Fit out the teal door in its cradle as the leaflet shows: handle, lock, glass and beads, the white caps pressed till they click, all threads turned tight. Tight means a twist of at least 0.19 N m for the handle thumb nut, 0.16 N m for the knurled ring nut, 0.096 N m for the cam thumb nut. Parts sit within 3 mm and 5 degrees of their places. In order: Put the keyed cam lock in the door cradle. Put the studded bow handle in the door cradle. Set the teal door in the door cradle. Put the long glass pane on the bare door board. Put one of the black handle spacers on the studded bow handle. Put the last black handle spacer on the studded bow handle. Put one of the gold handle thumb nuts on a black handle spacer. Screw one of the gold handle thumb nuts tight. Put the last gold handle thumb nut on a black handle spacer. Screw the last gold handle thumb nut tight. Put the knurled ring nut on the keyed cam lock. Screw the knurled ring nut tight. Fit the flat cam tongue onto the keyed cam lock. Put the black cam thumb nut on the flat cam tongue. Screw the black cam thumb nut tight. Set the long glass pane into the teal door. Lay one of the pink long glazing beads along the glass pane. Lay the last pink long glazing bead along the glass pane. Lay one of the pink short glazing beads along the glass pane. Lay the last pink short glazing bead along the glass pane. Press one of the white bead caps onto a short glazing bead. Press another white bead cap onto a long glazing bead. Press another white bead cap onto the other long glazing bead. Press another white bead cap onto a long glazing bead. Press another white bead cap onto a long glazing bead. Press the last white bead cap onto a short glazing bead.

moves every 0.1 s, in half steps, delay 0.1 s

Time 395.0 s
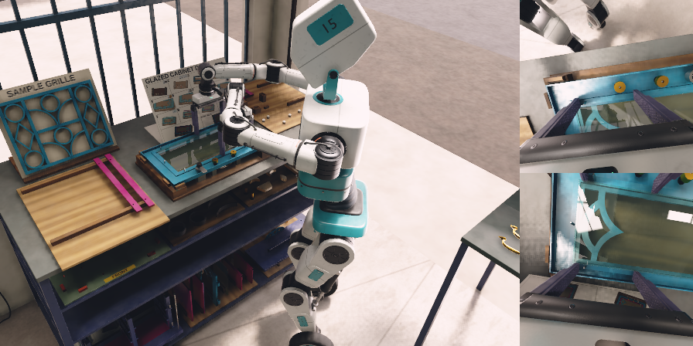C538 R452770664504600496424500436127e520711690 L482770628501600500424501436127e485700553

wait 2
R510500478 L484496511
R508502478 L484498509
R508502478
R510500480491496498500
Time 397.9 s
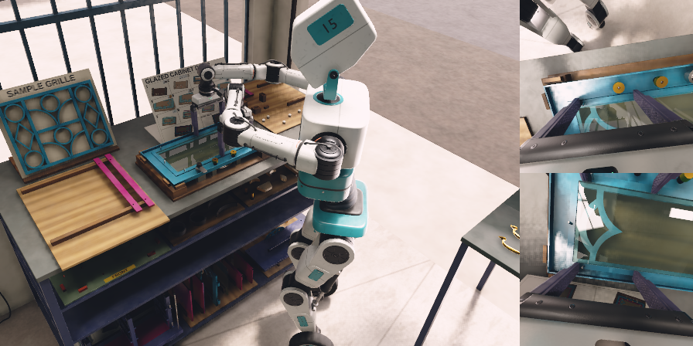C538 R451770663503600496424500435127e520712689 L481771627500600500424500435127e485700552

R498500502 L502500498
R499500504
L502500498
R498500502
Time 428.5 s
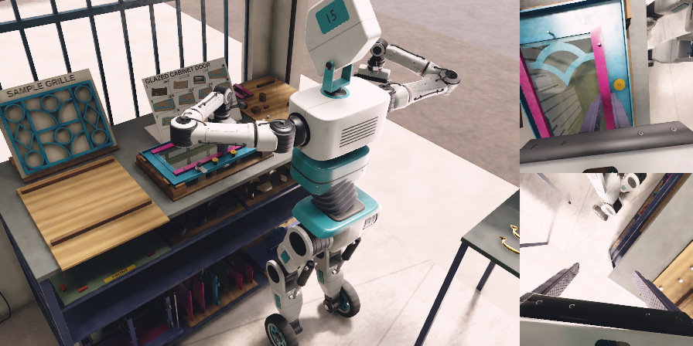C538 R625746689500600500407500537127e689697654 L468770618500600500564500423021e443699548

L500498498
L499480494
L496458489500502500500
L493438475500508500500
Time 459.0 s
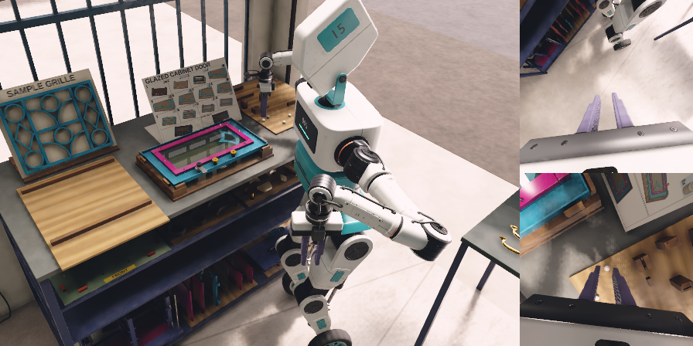C538 R511773705500600500496500600029e584692699 L542746456500600500600500505027e611704442

R500512502
R500502500
hold
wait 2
R500512500
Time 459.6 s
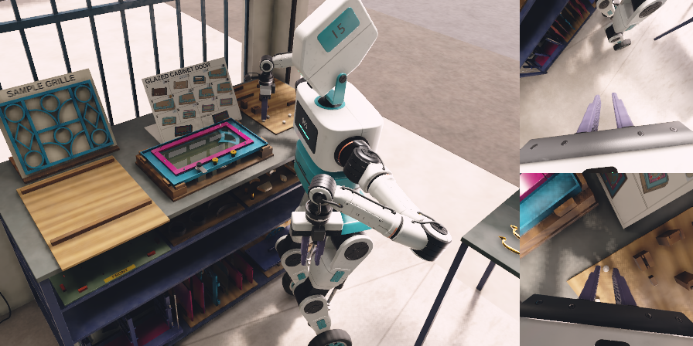C538 R511776705500600500499500600029e584693699 L542746456500600500600500505027e611704442

R500524500
R500526500
R500520498
R500510498
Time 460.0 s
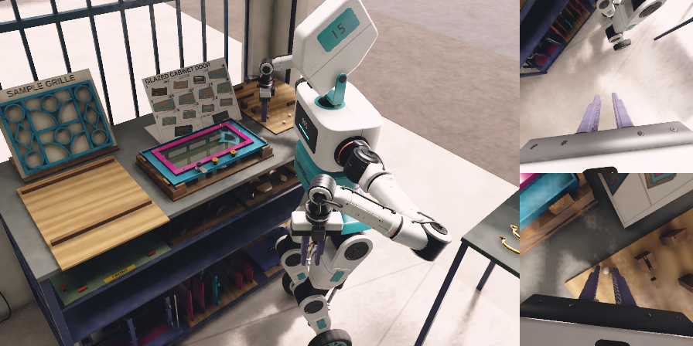C538 R511780705500600500499500600029e583693699 L542746456500600500600500505027e611704442

hold
R500500500
R500500500500500500471
hold
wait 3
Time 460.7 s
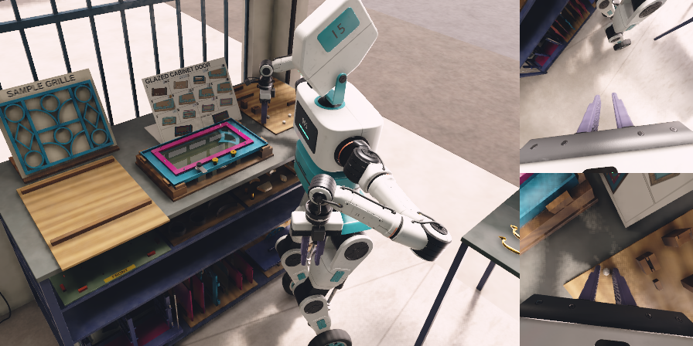C538 R511781705500600500499500600029e583693699 L542746456500600500600500505027e611704442

hold
hold
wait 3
R495478497500498500500e502504500
R490450490500496500500e502496498
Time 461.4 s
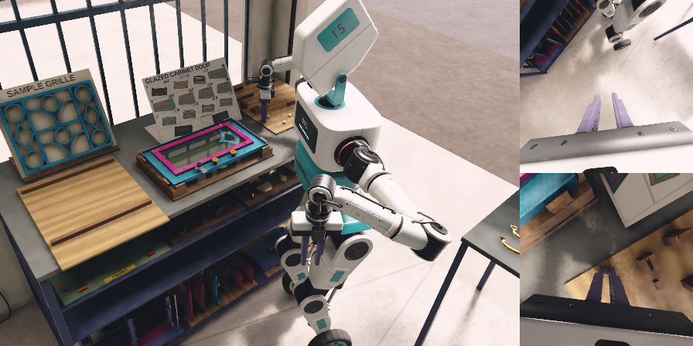C538 R511781705500600500499500600013e583693699 L542746456500600500600500505027e611704442

R482428479500492500500e492492502
R471416467500488498500e479490508
R451420451500486498500e453492520
R438438435500484498500e434502527
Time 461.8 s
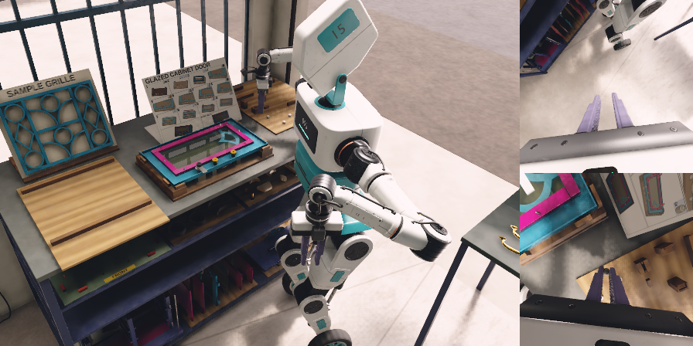C538 R506765699500600500492500600013e582692700 L542746456500600500600500505027e611704442

R425464421500484500500
R420488414498484500500
R417500411498484500500
R417500411500484500500
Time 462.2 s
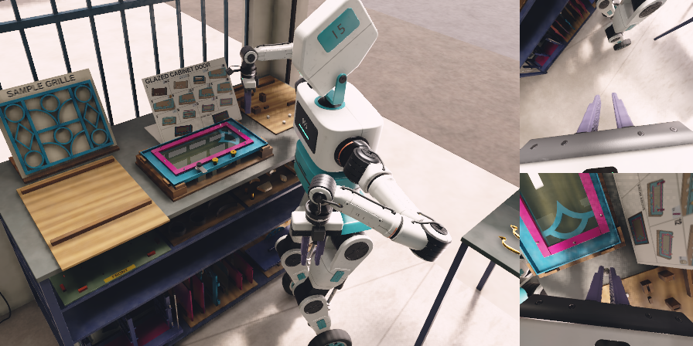C538 R490758682501600500480500598013e564693706 L542746456500600500600500505027e611704442

R415500413500486500500
R417502413498486500500
R417502413498484502500
R417500413500484502500
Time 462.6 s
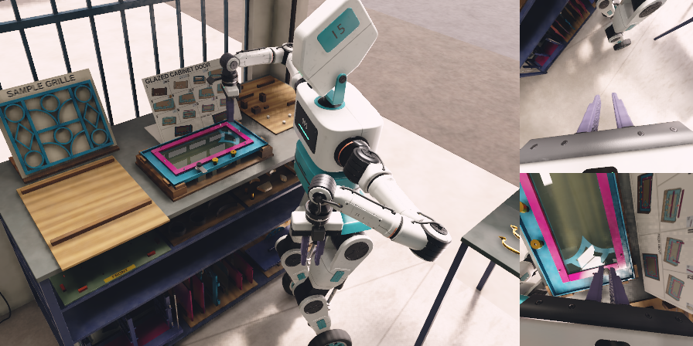C538 R471758663501600500469500595013e535698706 L542746456500600500600500505027e611704442

R417500413500486502500
R417500413500486502500e387524443
R417500413498484502500e398514437
R415500411498484502500e404512427
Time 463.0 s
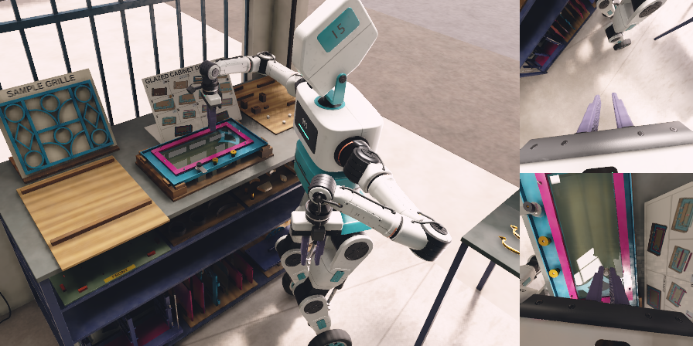C538 R453758643501600500458500591013e509705696 L542746457500600500600500505027e611704442

R417500413500486502500
R417500413500486502500
R415500413498484502500
R415500413498484502500
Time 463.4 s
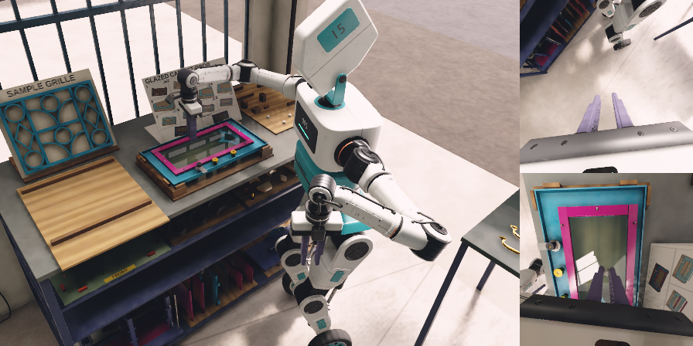C538 R435758624502600500448501586013e489707678 L542746456500600500600500505027e611704442

R415502413501484504500
R418502415501484504500
R428506425499486504500
R439512439499490504500
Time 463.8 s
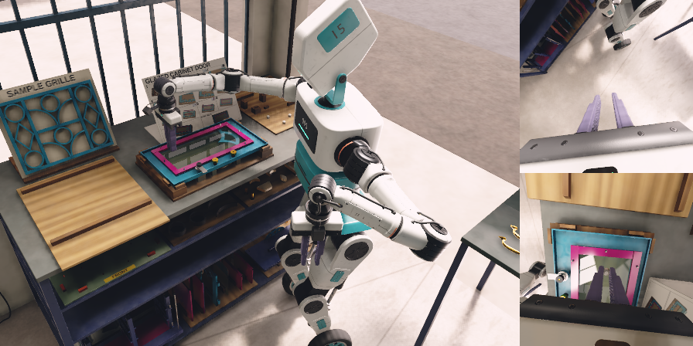C538 R418758605502600500439501579013e476706653 L542746456500600500600500505027e611704442

R460526465501494504500
R481532487501496504500
R494524499498498502500
hold
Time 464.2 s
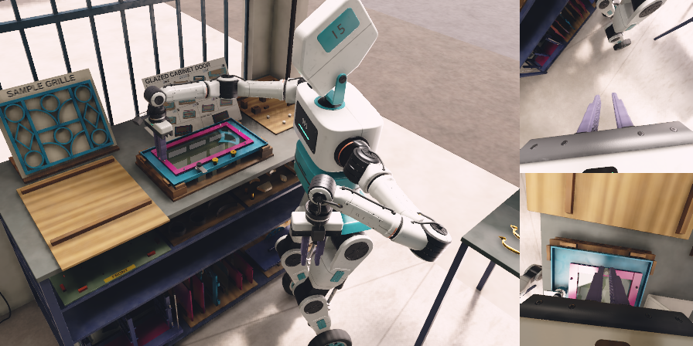C538 R411764598500600501435500576013e473706639 L542746456500600500600500505027e611704442

hold
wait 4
R500500502
R503500504
R505502505
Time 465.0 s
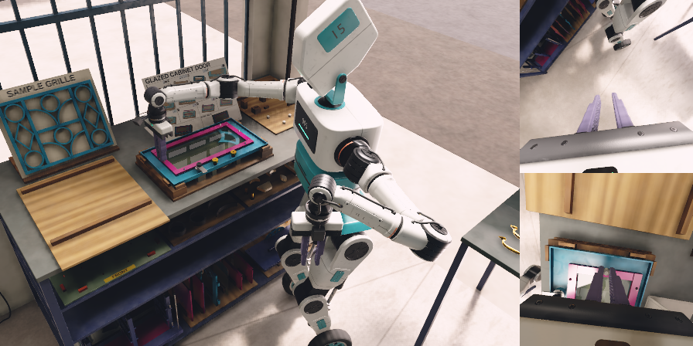C538 R411764598500600500435500576013e473707640 L542746456500600500600500505027e611704442

R507502505
R507502505
R505504505
R503504505e502496510
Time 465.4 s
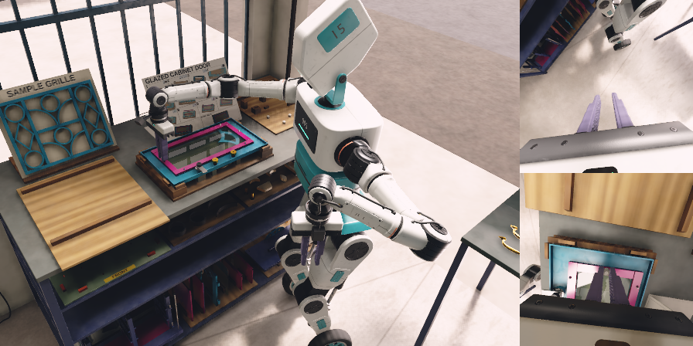C538 R412764599500600500435500576013e473707642 L542746456500600500600500505027e611704442

R502504502
R500504500
R500508500
R500510500
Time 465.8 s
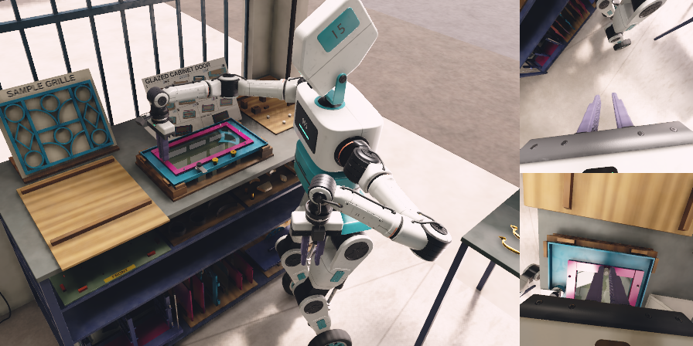C538 R413765600500600500435500576013e473707644 L542746456500600500600500505027e611704442

R500510500
R500510500
R500510500
R500510502
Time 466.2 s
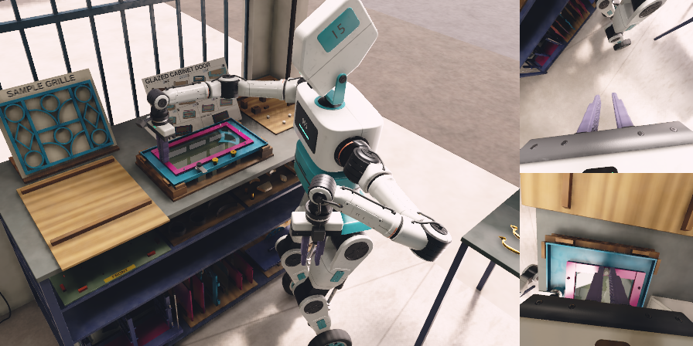C538 R413767600500600500435500576013e473708644 L542746456500600500600500505027e611704442

R500512502
R500514502
hold
hold
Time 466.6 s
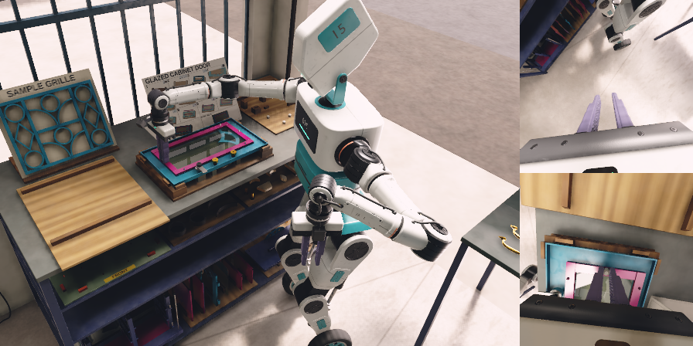C538 R413768600499600499435500576013e473708644 L542746456500600500600500505027e611704442

R498502500500500500500
hold
hold
hold
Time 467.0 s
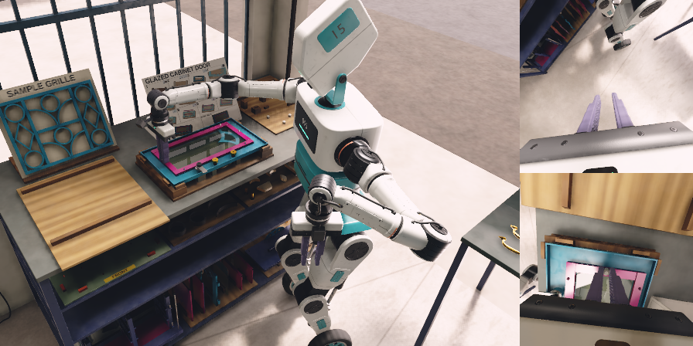C538 R413768600500600499435500576013e473708644 L542746456500600500600500505027e611704442

R500500500500500500500
hold
hold
hold
R500500500500500500513
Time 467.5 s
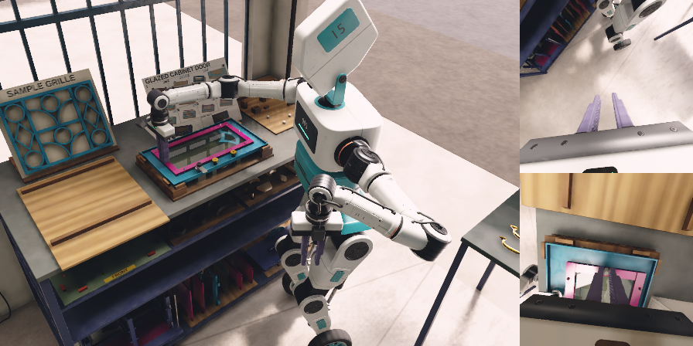C538 R413768600500600499435501576013e473708644 L542746456500600500600500505027e611704442

hold
hold
hold
hold
hold
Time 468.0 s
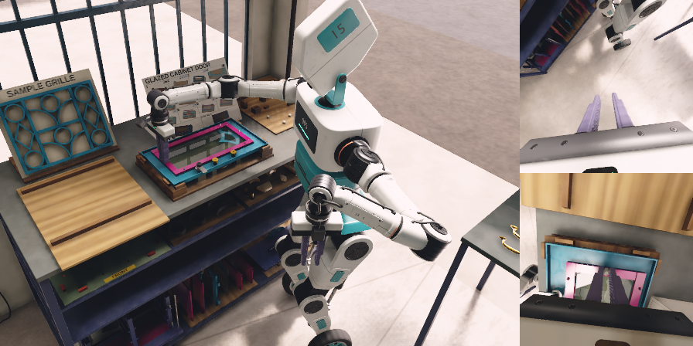C538 R413768600500600499435501576013e473708644 L542746456500600500600500505027e611704442

R500500500500500500505
R503490504
R506472509502502500500
R524460528502508500500
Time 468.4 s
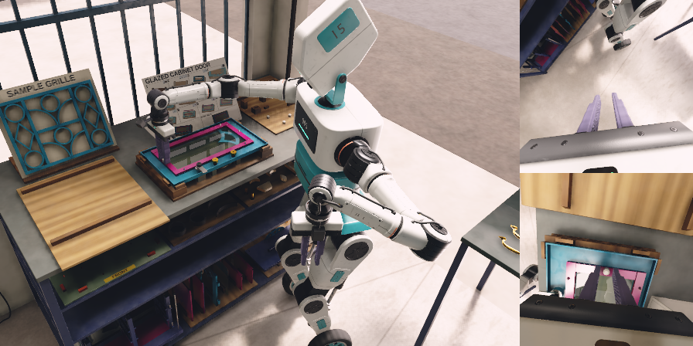C538 R413767600500600499435501576029e473708644 L542746456500600500600500505027e611704442

R547458552500514500500
R566470573500518500500
R578488586500520498500
R584498591500518498500
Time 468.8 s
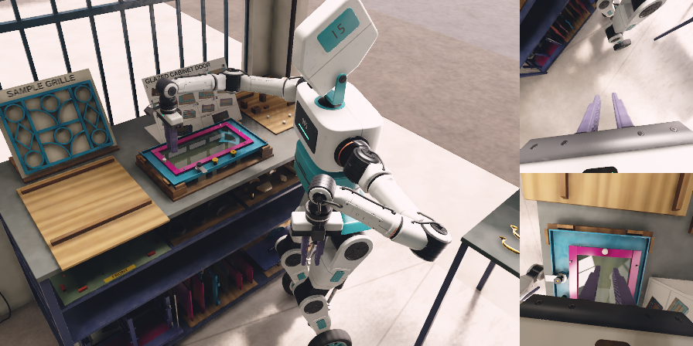C538 R422759610499600500443499582029e478707658 L542746457500600500600500505027e611704442

R586500593500518498500e568496607
R588500593500520498500
R587500591499520496500
R586502593499518496500
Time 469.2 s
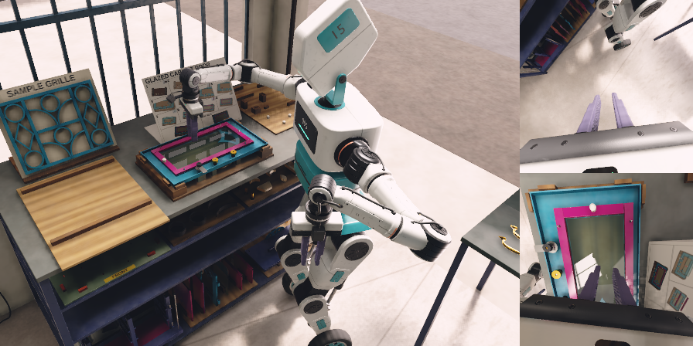C538 R440759630499600500455499589029e492707682 L542746456500600500600500505027e611704442

R586502593500518498500
R588500593500520498500
R586498593499520496500
R584500591499518496500
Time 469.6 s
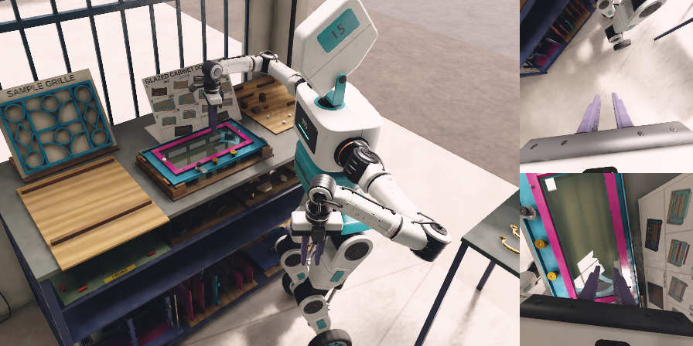C538 R459759650499600500468500595029e515704699 L542746456500600500600500505027e611704442

R586500591502518498500
R586500591502520498500
R586500591500520498500e628466507
R584500591500518498500e626478497
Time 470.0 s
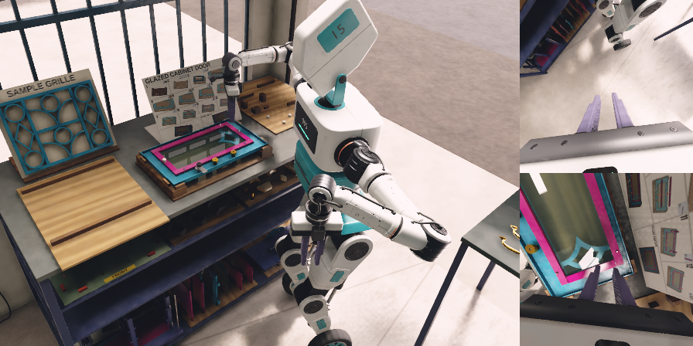C538 R477759670500600500482500598029e543695707 L542746456500600500600500505027e611704442

R584500591500518500500
R584500591502518500500
R584500591502518498500
R581510588500520498500e586494469
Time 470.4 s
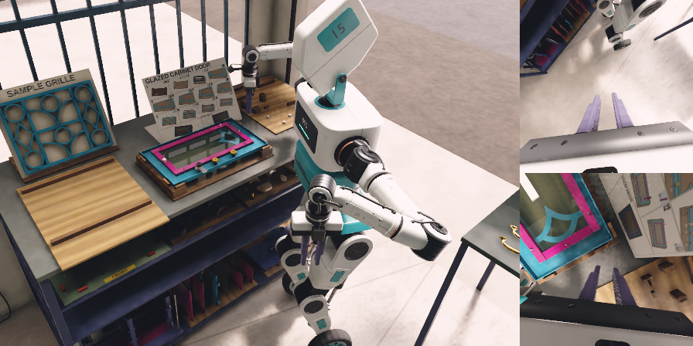C538 R495759690499600500496500600029e569690704 L542746457500600500600500505027e611704442

R578530584500520498500e573502469
R567550572502518500500e552508475
R552562557502516500500
R534560536502512500500
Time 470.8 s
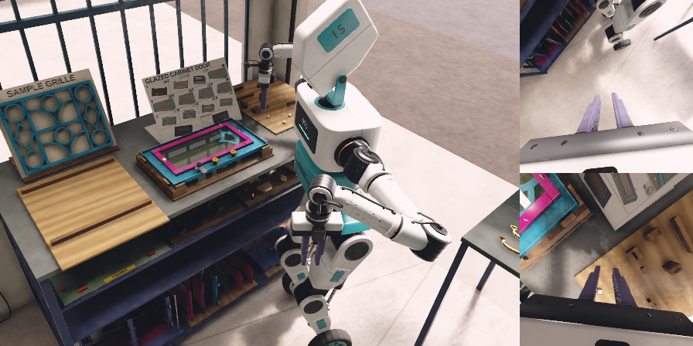C538 R512765708500600499510501599029e586690697 L542746456500600500600500505027e611704442

R518550521
R508530509502504500500
R500512502
hold
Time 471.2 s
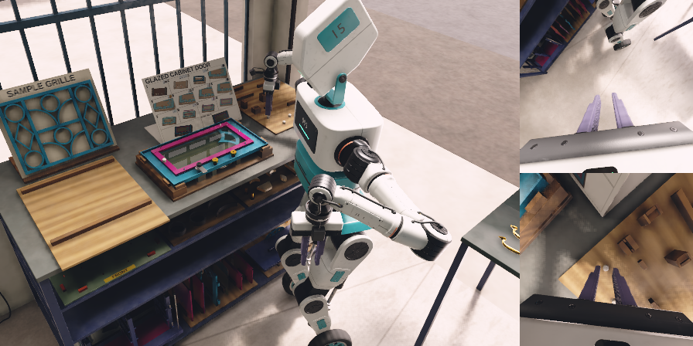C538 R517775714500600500517500599029e588692696 L542746457500600500600500505027e611704442

R500500500
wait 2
R500502500
R500512498
R500524498500498500500
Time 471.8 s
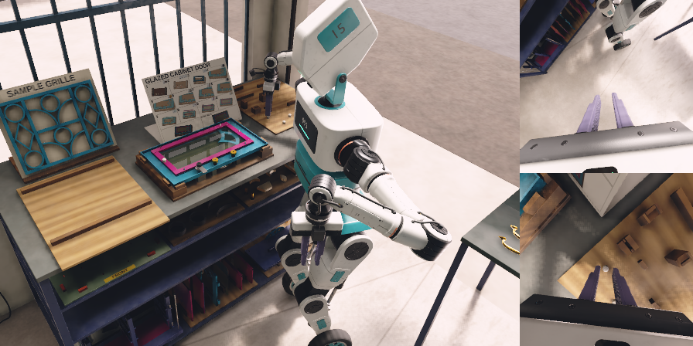C538 R517776714500600500517500599029e588692696 L542746456500600500600500505027e611704442

R500526498
R500522498
R500512500
hold
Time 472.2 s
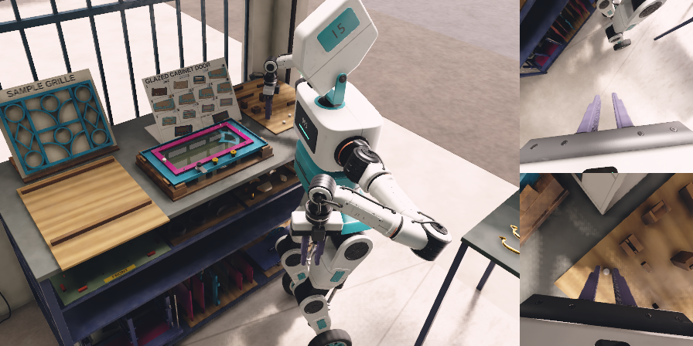C538 R517781713500600500516500599029e587693697 L542746456500600500600500505027e611704442

hold
R500500500500500500471
hold
hold
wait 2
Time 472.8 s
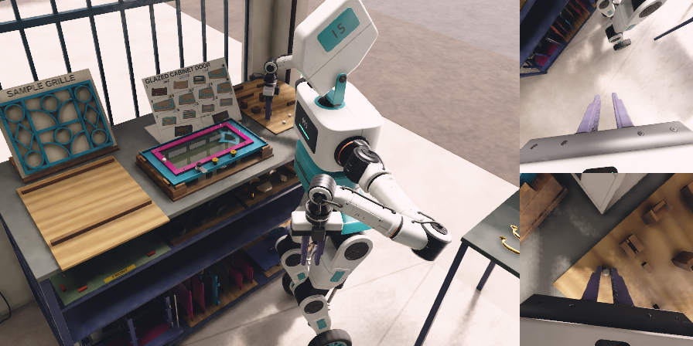C538 R517781714500600500516500599014e587693697 L542746456500600500600500505027e611704442

hold
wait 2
R495476497e498504500
R488450490500496500500
R478428482500492500500
